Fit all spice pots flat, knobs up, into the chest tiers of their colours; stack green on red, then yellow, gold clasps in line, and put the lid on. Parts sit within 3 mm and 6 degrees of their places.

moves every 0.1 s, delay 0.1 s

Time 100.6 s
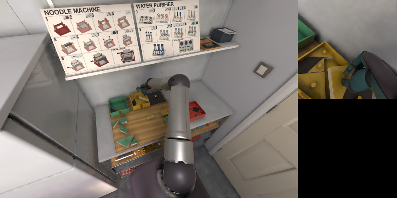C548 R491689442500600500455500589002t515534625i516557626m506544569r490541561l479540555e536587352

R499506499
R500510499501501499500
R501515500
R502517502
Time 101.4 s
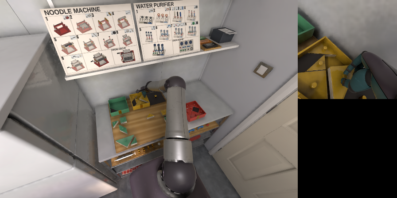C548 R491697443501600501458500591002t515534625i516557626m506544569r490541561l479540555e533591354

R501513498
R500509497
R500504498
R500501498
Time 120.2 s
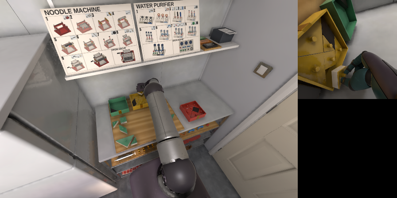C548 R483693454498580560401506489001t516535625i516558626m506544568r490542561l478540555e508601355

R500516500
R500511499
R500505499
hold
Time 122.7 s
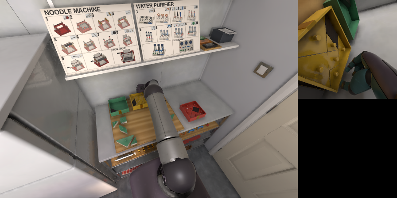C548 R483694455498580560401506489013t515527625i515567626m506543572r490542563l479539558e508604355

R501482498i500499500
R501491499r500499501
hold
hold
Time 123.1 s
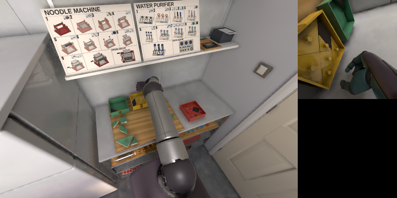C547 R483689455498580560401506489012t515528624i515566626m506544574r490541565l478539559e507598354

R497499490498502500500r500499501
R493500479496505500500
R485501461493510501500e484466486
R479502445489515501500
R474503432486518501500
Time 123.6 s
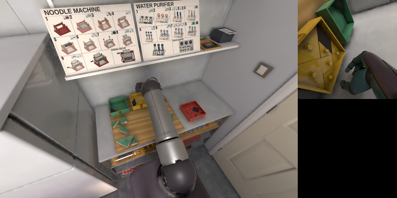C548 R481689449501582557400505494012t515528624i515566626m506544574r490540566l478539559e504593352

R472504425485520502500
R471504423484520503500
R472505422484521503500
R472505422484521504500
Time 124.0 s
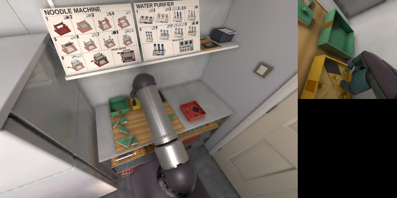C547 R472691426509591542401503515012t515528624i515566626m506544574r490540566l478539559e496577343

R473505422485521505500
R473505422485520506500
R474505422485520507500
R474506422486520508500
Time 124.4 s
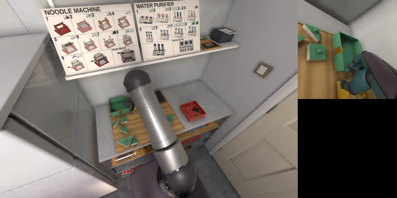C547 R462693399511597522408502538012t515528624i515566626m506544574r490540566l478539559e490567334

R475507424487520509500
R478510432489518508500
R483514445491515507500
R489515464494510505500
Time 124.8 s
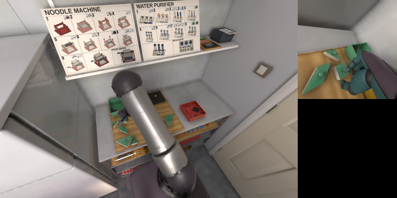C547 R453695374504600506419500558012t515528624i515566626m506544574r490540566l478539559e482562324

R495515480
R499510492
hold
hold
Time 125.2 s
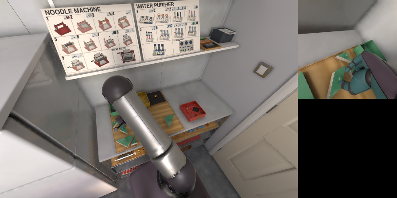C547 R450700364500600500424500565012t515528624i515566626m506544574r490540566l478539559e475565321

hold
R501509499500501500500t500505500i501494500
R501517499e487517503
R501518499t500505500i501494500e487518503
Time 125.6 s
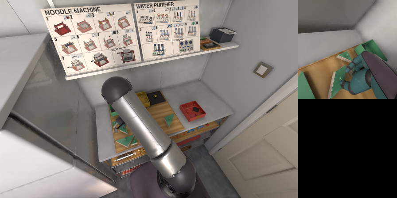C547 R449702364500600500424500565009t515530624i515564626m506544574r490540566l478539559e475566321

R500511499500500501500t499505500i500494500e492512502
Rt499500500i500494500
Rt500499500i500494500
Rt501503499i501496499
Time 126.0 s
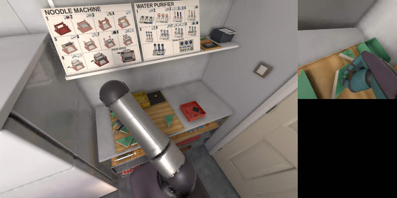C547 R449706364500600500425500566003t515533625i516558626m506544574r490540566l478539559e472570322

Rt501507498i501496498m500500498r500501498l501501498
Rt501509498i501496498m500500497r500500497
Rm500500497l501500497
Rt500506499m500500497r500500497l500500498
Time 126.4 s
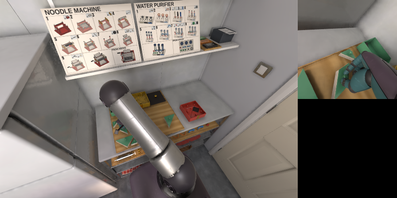C547 R449706364500600500425500566001t515534624i516557626m506544572r490540564l479540558e472570322

Ri500494499m500500497
hold
R501499500
R502494500
R502487500
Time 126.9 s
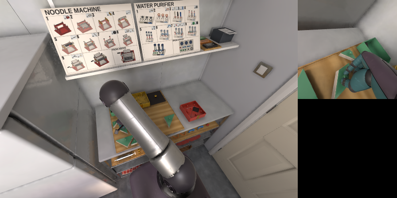C547 R449706364500600500425500566001t515534625i516557626m506544569r490540562l478540556e472570322

R501475501
R500465503500498500500
R498460513500493500500
R496461525500487500500e553475520
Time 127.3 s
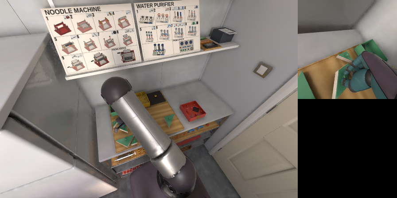C547 R450701364500600500425500566001t515534625i516557626m506544569r490540562l478540556e476565320

R494471536500482500500e558489533
R494481542500480500500e547502535
R494489543501480500500e521512525
R493493546501478501500e493521515
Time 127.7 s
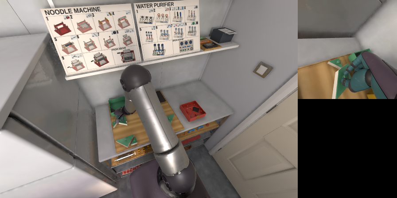C547 R447689374500600500414500551001t515534625i516557626m506544569r490540562l478540556e492559328

R490495555500472500500e477535516
R488497564500467500500
R489500567500466499500
R492503559500470499500
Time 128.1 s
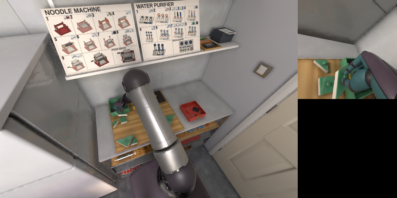C547 R444687390499600501404499528001t515534625i516557626m506544569r490540562l478540556e489569335

R495503542500478499500
R497503524500487500500
hold
hold
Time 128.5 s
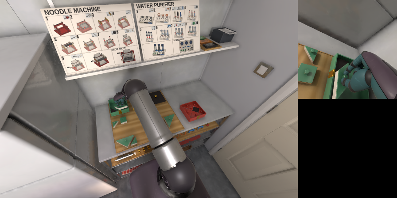C548 R441689408500600499400500495001t514534625i516557626m506544569r490540562l478540556e487587343

R501499501
hold
hold
hold
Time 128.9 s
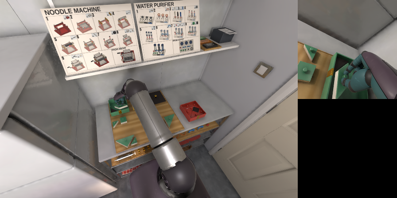C547 R441689410500600500400500493001t514534625i516557626m506544569r490540562l478540556e487589344

hold
R501501498500502501500
R502503498500505501500
R502507498500505501500
R502511498
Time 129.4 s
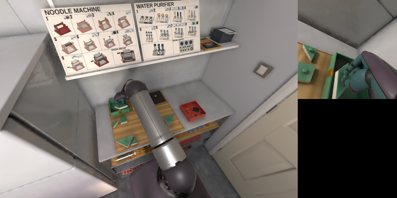C547 R441690410499600500400499496001t514534625i516557626m506544569r490540562l478540556e488589344

R502515498
R502518499t502505499i501494498r500501499l501501499
R502518499
R502518499
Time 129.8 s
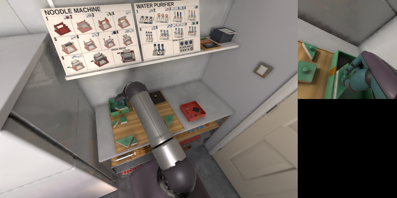C547 R441695409499600499400499498001t515534625i516557626m506544569r490541561l479540555e487591345

R501517498
R500516498
R500513498
R500509498
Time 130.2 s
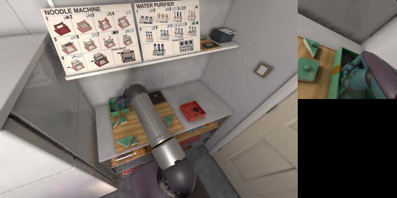C547 R441701409499600500400499498002t515534625i516556626m506544569r490541561l479541555e487595346

hold
hold
hold
R501500499t501505499i501496499
Rt500502500i500499500
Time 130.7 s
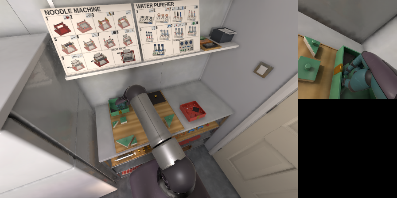C547 R441703409499600500400499498001t515534625i516556626m506544569r490541561l479541555e487597347

Rt500499500i500501500
Rt500497500i499503500
R501495500t500495500i499505500
R501488500t500491499i499511499m500500502r500500502l500500502
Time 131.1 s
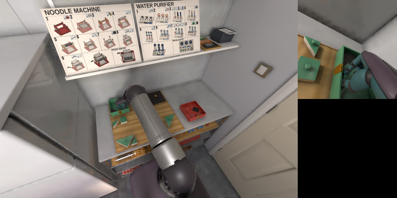C547 R441703409499600500400499498004t515532625i516558626m506544569r490541561l479541555e487597347

R502475499t500496499i499508499m500499503r500499503
R502467495500501500500i500504499m500499504e503473493
R505467484500504500500t500502500r500499503l500500502
R508475470500508500500m500500502r500500502
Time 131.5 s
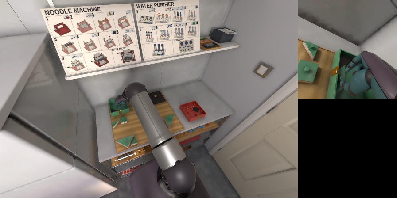C547 R441696408499600500400499499013t515527624i515566625m507543572r490540564l479541557e487592345

R513488453500512500500m500501502r500500502
R515500443500514499500l500499501
R515513447500513499500
R512522459500510499500
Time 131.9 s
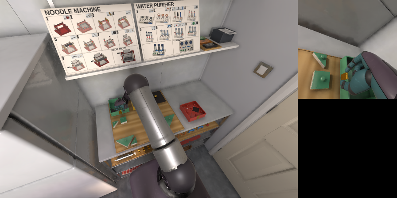C547 R444692394499600500401499512012t515528624i515566625m507544574r490540566l478540559e489576339

R509524476l501499501
R505520488
R502512496
R501506498
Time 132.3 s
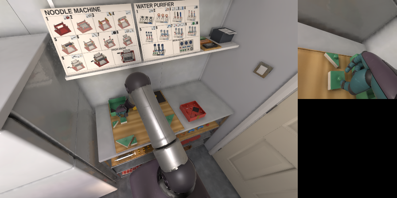C547 R447700385500600500402500519012t515528624i515566625m507544574r490540566l479539560e490574338

R501501499500500500500
hold
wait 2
R501508500t500505500i500496500
R501516500
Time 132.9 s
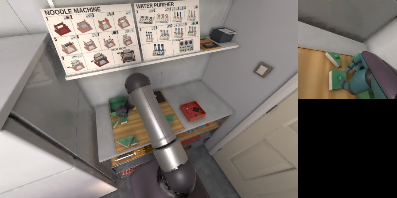C547 R447701385500600500402500519012t515528624i515566625m507544574r490540566l479539560e490575339

R501518500t500505500i500496500
R501511500t500505500i500496500
R501505499500500500500t499500500i500496500
Rt500499500i501495500
